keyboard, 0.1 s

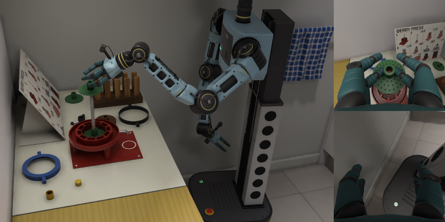R 337 1368 1921, 46 72 52, 65 13 -75, 112, tips 19 -66 131, 19 66 131, -19 66 131, -19 -66 131. L -269 702 1366, -87 50 -2, -2 0 100, 29, tips 19 23 131, 19 -23 131, -19 -18 131, -19 18 131. Base. Camera 1857, 2 52 85, 100 -3 0

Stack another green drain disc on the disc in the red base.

L> f2
